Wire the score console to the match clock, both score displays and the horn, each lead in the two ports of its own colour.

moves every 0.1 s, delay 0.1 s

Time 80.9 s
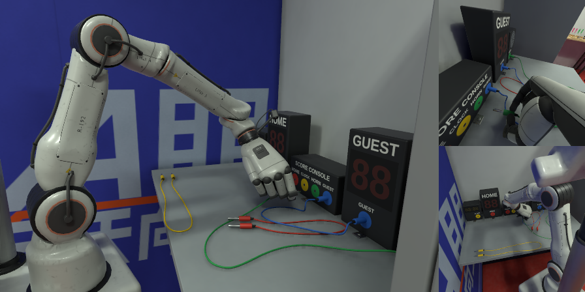C513 R549582444539590520524510404000t525550655i526578657m509564589r485561579l468559572e437481405

Rt500504498i501497498l501500501
R499500500m500499502r500500501
Rm500499503r500500502l501499502
hold
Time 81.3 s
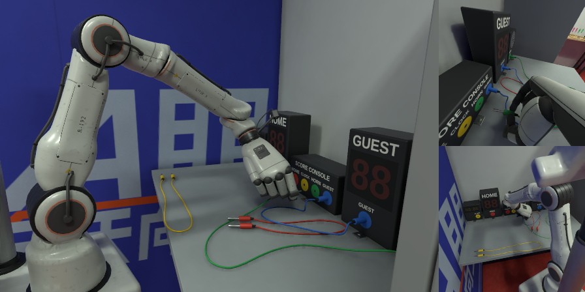C513 R550582444540590520524510404001t525550655i526579657m509564589r485561580l468559573e437481405

hold
R499500500
hold
hold
hold
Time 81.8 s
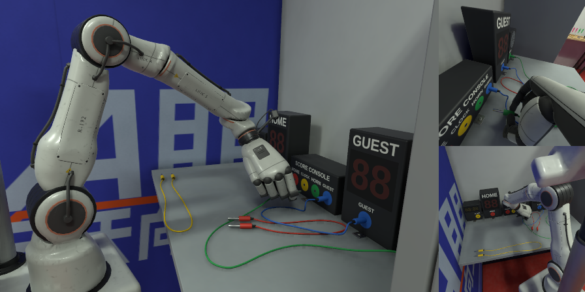C513 R550582444540590520524510404000t525550655i526579657m509563592r485561581l469558574e437481405

R508499502500506501500
R516500504501510501500
R520501506501508501500i500495498m500500501r500499501l501500501
R519500505500503500500t500505498m500500499r500500499l501500500
